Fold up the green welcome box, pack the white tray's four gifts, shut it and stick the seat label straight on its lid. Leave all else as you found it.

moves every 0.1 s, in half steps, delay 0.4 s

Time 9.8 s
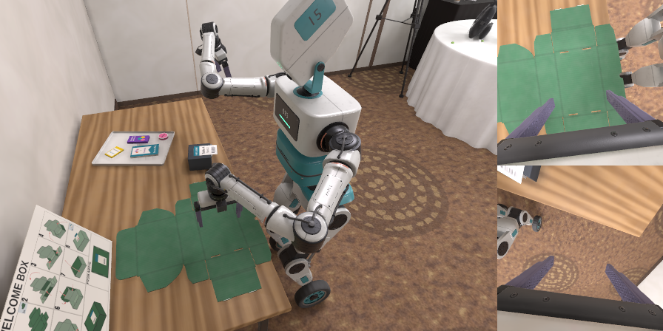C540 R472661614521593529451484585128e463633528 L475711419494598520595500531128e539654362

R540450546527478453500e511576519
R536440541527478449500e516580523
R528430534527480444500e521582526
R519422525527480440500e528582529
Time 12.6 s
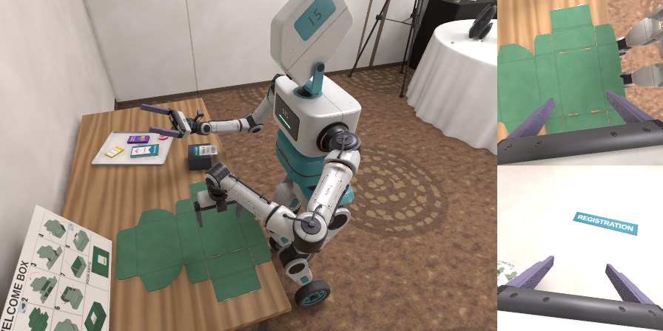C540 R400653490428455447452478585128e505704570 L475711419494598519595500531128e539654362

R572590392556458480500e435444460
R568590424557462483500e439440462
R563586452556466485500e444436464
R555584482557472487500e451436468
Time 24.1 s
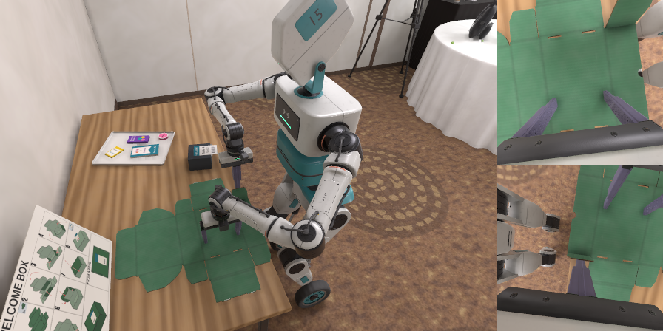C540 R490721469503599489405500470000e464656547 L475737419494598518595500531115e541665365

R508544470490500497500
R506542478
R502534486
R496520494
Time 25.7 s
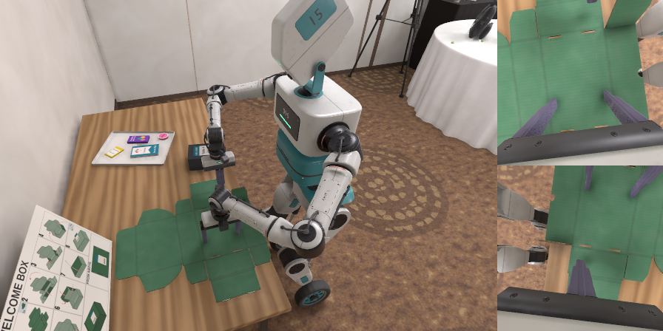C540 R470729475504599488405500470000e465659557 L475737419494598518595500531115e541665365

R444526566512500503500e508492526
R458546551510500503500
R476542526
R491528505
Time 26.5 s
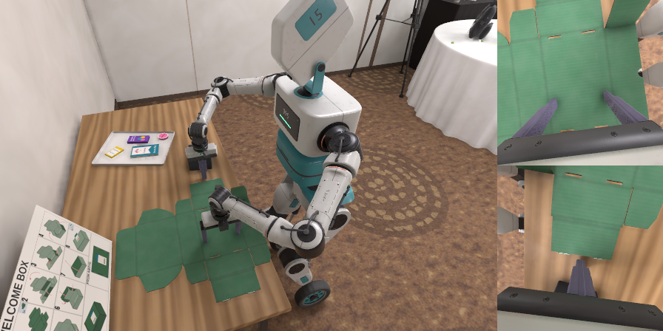C540 R449737503499600503405500470000e469656572 L475737419494598518595500531115e540666365

R499484497
R496462489
R490460462
R485472430
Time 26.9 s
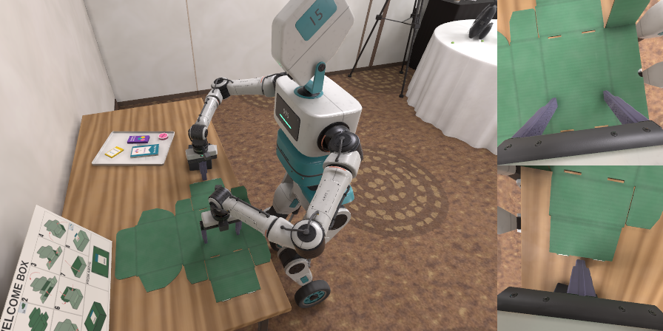C540 R449739503499600503405500469000e469657572 L475737419494598518595500531115e540666365

R483486414503502499500
R478494412e481496411
R459504423e488496419
R439510437
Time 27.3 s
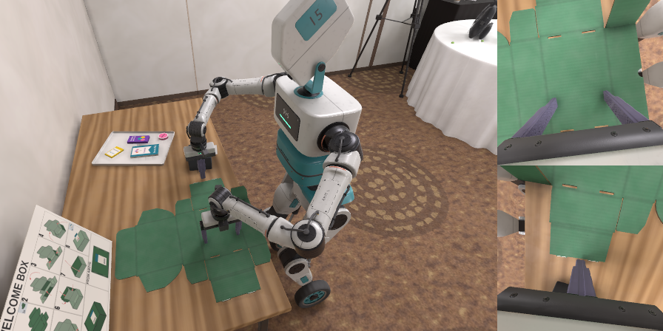C540 R448732497499600502405499470000e468655569 L475737419494598518595500531115e540666365

R424516455
R421520466497500501500
R449526482
R480530495
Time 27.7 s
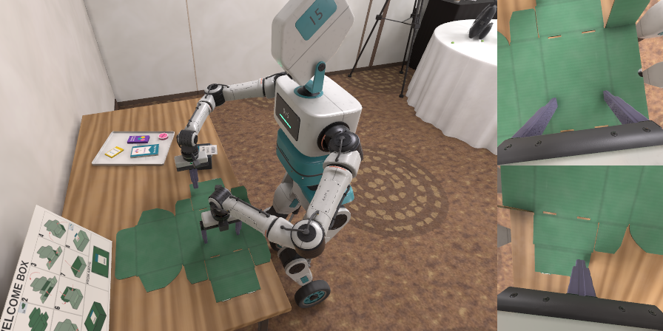C540 R441731479499600504404501470000e463654550 L475737419494598518595500531115e540665365

R495532502
R496530498
R500518487
R504508478
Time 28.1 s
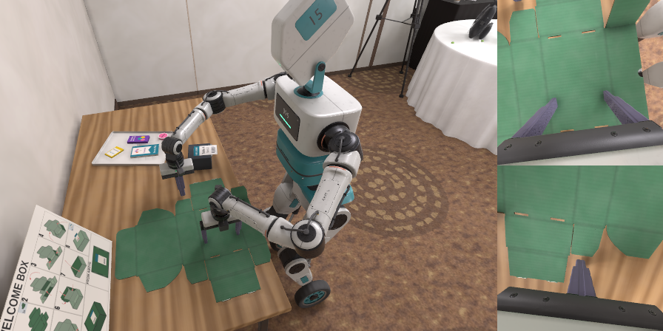C540 R428735473500600503404501471000e464656536 L475737419494598518595500531115e541665365

R505508476
R508508475
R507506477
R507504477
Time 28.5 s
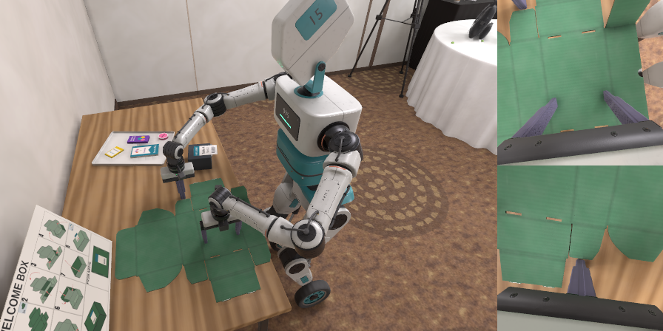C540 R428739472499600503404500471000e465658535 L475737419494598518595500531115e540665365

R509496477
R509488477
R509480477
R509474476
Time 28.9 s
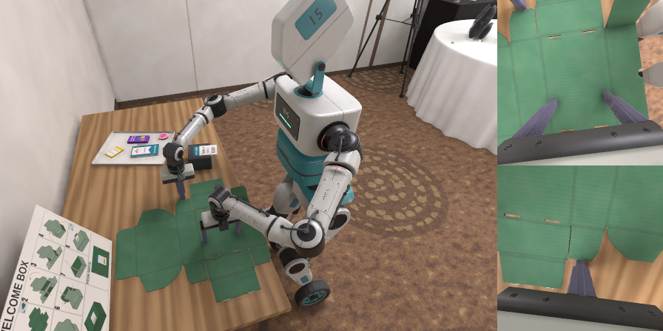C540 R428739472498600505404500471000e465658532 L475737419494598518595500531115e540665365

R510470474
R512468470e495476496
R512466466e497480488
R515466460e501486485
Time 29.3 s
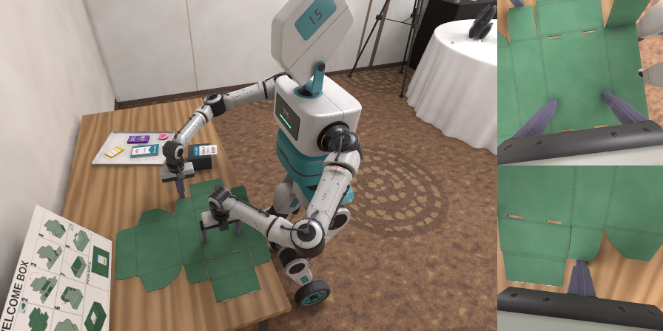C540 R428735471498600505404499471000e465657533 L475737419494598518595500531115e540665365

R515468456493498497500e502490483
R514472453489500495500e503490490
R514478451485500495500
R514484447483500494500
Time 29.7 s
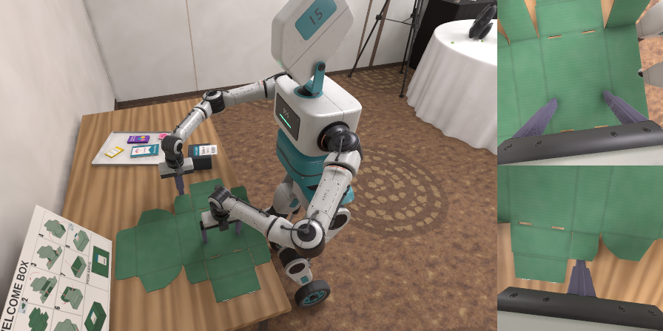C540 R430727467498600504404500471000e464653531 L475737419494598518595500531115e541665365

R515496445483500494500
R516508443483500494500
R514520443483500494500
R513530444483500494500
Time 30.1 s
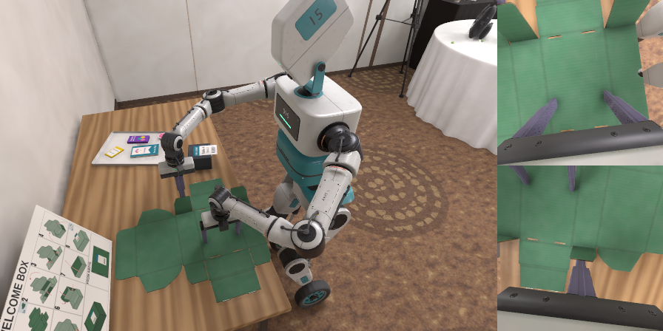C540 R433721457501600495404499470000e464651528 L475737419494598518595500531115e541665365

R513538451483500494500
R509542458484500497500
R506544469490500497500
R505544480
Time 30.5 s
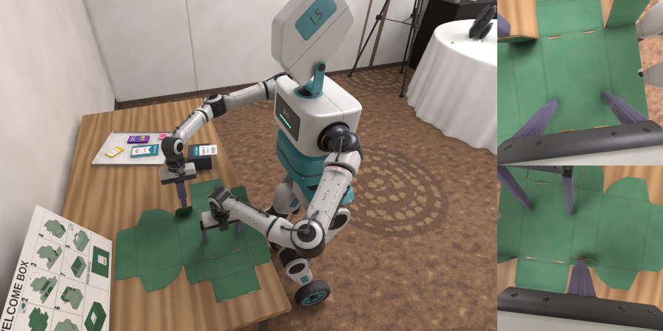C540 R437723445505598483404500471000e465654524 L475737419494598518595500531115e541665365

R502536487
R503522495
R514496509502500501500e490492520
R526476528504500502500
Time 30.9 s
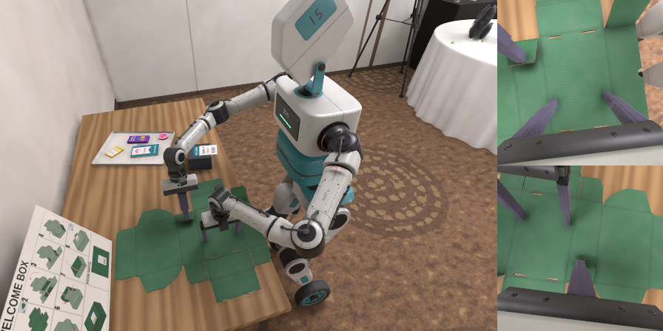C540 R440732436508596474404500471000e468660521 L475737419494598518595500531115e541665365

R527472560508500502500
R522478584513500502500
R513488597514500502500
R505498605514500502500
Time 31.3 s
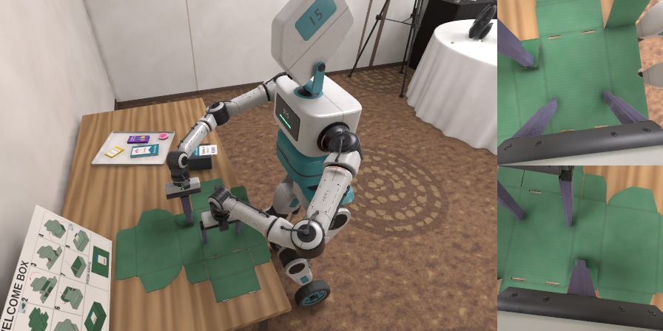C540 R442733437507596475404499471000e468661521 L475737419494598518595500531115e541665365

R502504607513500502500e495484580
R500506606514500502500e499484575
R501504605514500502500
R503504606515500501500
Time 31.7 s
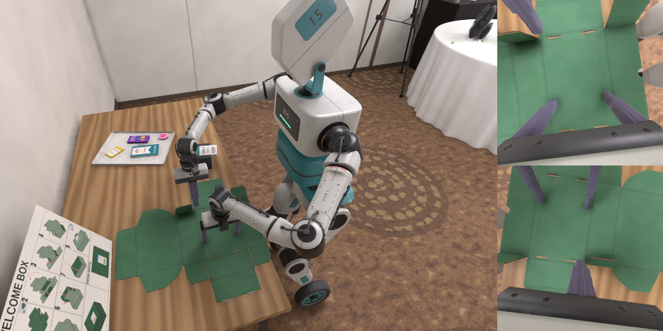C540 R447729456504598483404499471000e464659537 L475737419494598518595500531115e541666365

R501504605515500501500
R500508602514500502500
R500526587513500502500
R502546565511500501500
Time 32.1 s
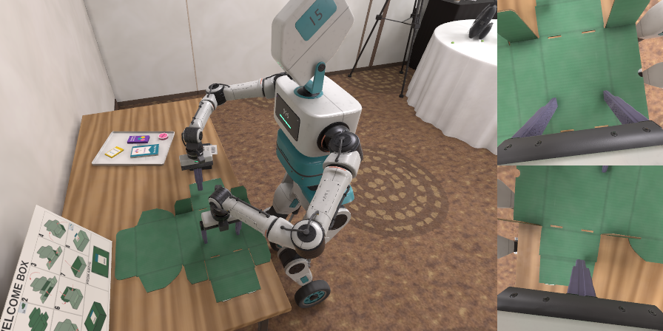C540 R448729479501600492404499471000e464656555 L475737419494598518595500531115e541666365

R501544534
R498528508
R496518498
R496514498e499500497
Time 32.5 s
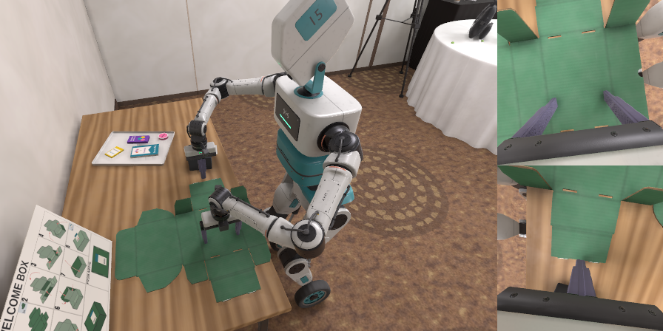C540 R449733500499600501404499471000e468655570 L475737419494598518595500531115e541666365

R498510499e499498497
Re500500500
hold
hold
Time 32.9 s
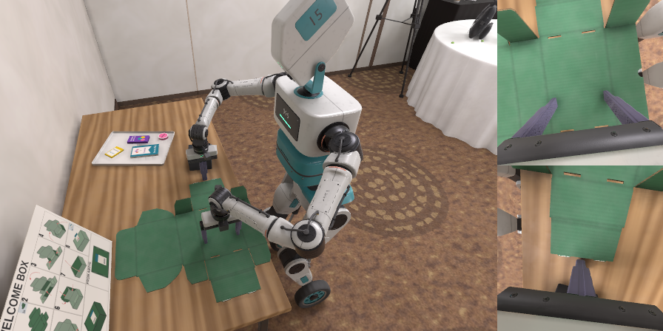C540 R449739502499600503404500471000e469658572 L475737419494598518595500531115e541666365

R500508491
R502508481500498500500
R503508475
R504508478
R503506479
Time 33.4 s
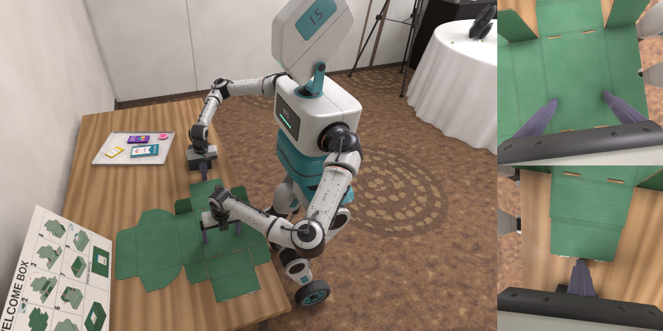C540 R449739502499600503404500471000e469657571 L475737419494598518595500531115e540665365

R503502479
R503496479
R505488480
R504478478
